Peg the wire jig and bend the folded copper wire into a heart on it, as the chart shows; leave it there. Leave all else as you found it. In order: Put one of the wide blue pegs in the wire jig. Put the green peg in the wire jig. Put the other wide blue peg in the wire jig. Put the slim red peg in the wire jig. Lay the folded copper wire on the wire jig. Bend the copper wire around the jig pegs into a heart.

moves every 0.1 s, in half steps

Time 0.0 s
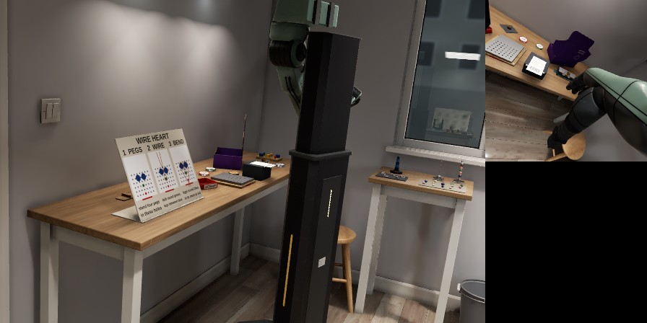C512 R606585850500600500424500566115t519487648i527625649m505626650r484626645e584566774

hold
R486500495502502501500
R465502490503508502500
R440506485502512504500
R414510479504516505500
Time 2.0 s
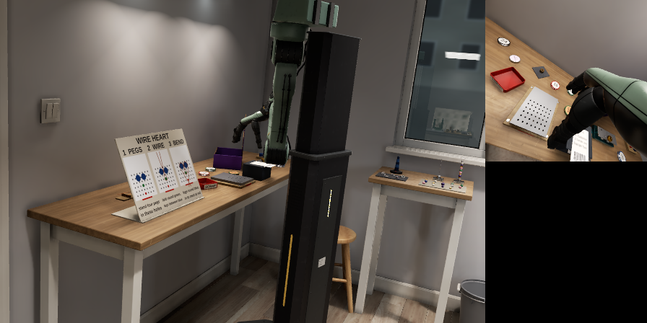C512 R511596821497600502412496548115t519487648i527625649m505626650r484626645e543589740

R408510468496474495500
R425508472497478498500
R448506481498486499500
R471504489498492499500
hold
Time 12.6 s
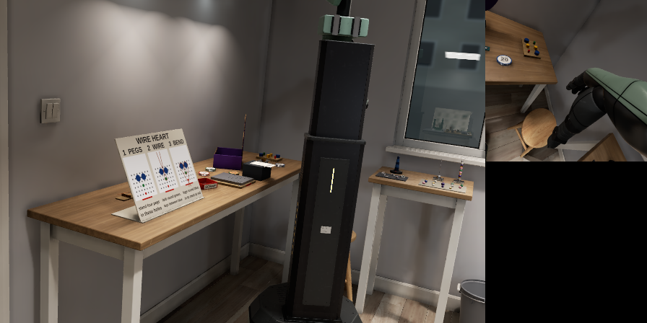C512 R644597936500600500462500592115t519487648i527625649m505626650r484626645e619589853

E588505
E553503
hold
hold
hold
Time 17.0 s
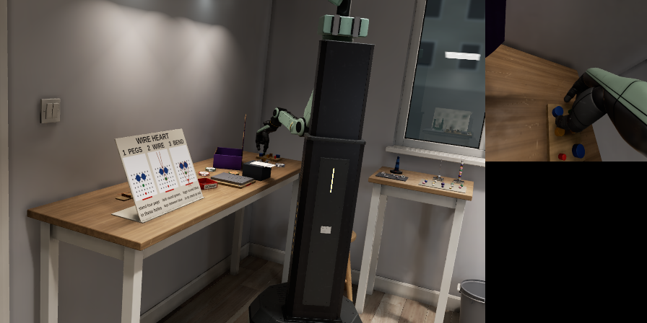C512 R539630985501600499443501582022t520528649i520584650m508552589r487548580e590578883

R500500500501500502500m500500501
Rm500500501r500500501
R502500499
R503512501
R501524502
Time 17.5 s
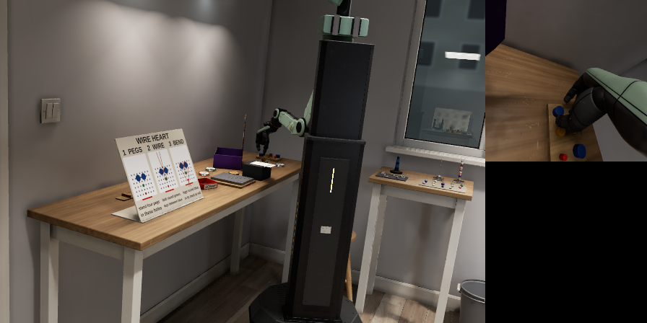C512 R539631985500600500443500582022t519527649i520584650m508552590r487548580e591579883

R501528502
R501526502
R503518501
hold
hold
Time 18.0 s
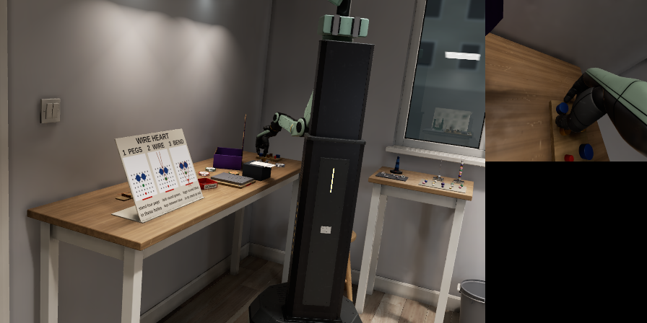C512 R539637986500600500443500582022t519527649i520584650m508552590r487548580e591579883

Rt500503500i500497500
Rt500507500i500494500
hold
Rt500506500i501493500
Rt500505500i501494500
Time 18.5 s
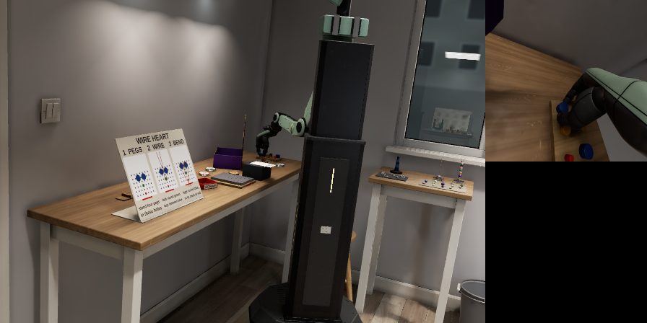C512 R539637986500600500443500582011t520534649i521578651m508552590r487548580e591579883

Rt500505500i501494500
Rt500503499i500496499
Rt501508497i501491497m500500497r500500498
Rt501514495i502486495m500499496r500500496
Rt501516495i502485495
Rt501516496m500500496r500500496
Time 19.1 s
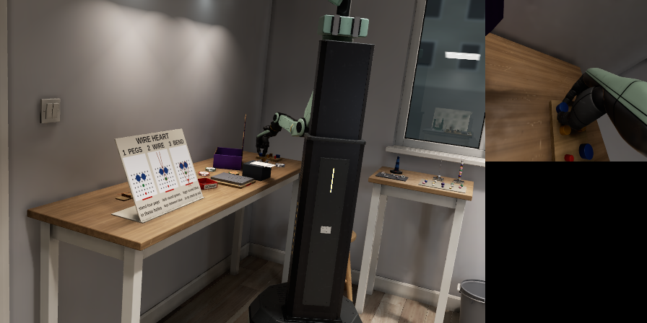C512 R539637986500600500443500582008t519536648i521575650m508551586r487548576e591579883

Rm500500496r500500497
Rm500500496r500500497
Rm500500496r500500497
hold
R500498500t502516496m500500496r500501497
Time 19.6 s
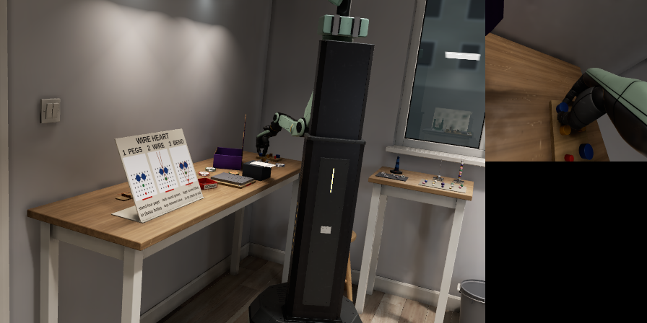C512 R539637986500600500443500582008t519536648i521575650m508552581r487549572e591579883

R500486500
R500470500m500500497r500501497
R500448500
R500430496m500501498r500501498
R498424476499498498500
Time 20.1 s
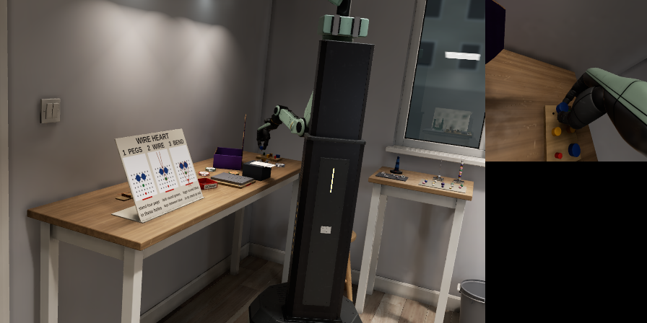C512 R539626985500600500443500582008t519536649i521575650m508552577r487550568e591579883

R497428447497496499500
R498450420497494499500m500501499r500501499
R497474402496492497500
R498488394495492498500
R498490394495494498500
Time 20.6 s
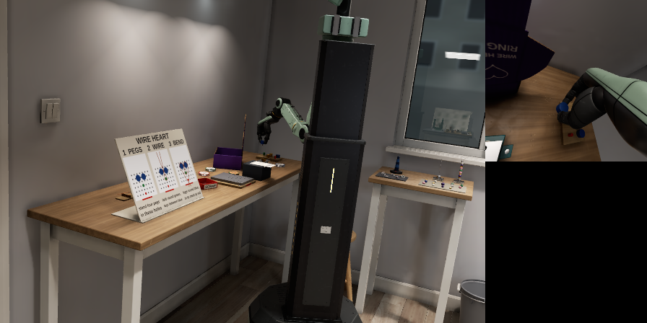C512 R539614964501600499439501579009t519536649i521575650m508554576r487551567e594585869

R498490394496494497500
R500490394496496497500
R500492394495498498500
R500492394495498498500
R500492394
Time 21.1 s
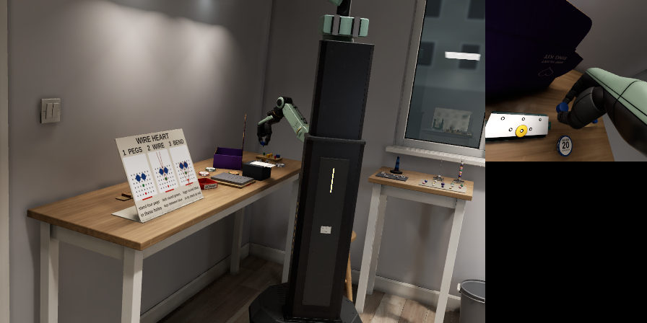C512 R538610932503600498437504577009t519536649i521575650m508554575r487551567e600590850

R500492394496498497500
R497494393
R497494393
R495496394496500500500
R493496395
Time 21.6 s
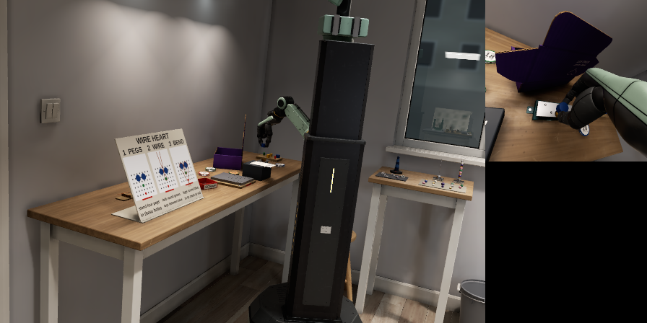C512 R538608903503600496437505577009t519536649i521575650m508554575r487551567e612590834

R492498397497500499500t503515496
R490500401
R486500406497498499500
R485502413498496501500
R482504416498494501500
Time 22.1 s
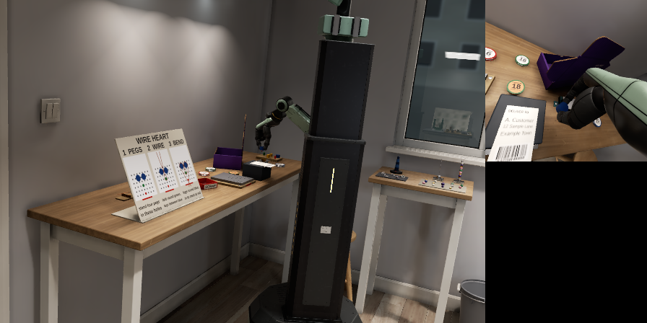C512 R534608877504600497435505576009t520536649i521575650m508554575r487551567e625589830

R478504417498494501500
R474504418498494501500
R469508417498490501500
R463510415498488501500
R455512413499484503500
